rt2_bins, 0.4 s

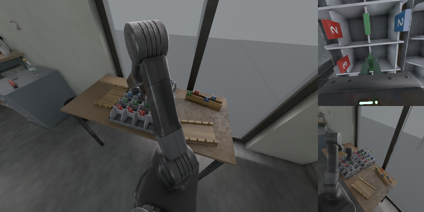R 423 310 105, 1 0 -100, 100 1 1, 10. Base. Head 19 46. Camera -93 28 690, 66 23 -72, 33 -95 0

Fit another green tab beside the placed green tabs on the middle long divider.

0 128 128 128 128 128 128 183 128 128 128 128 128
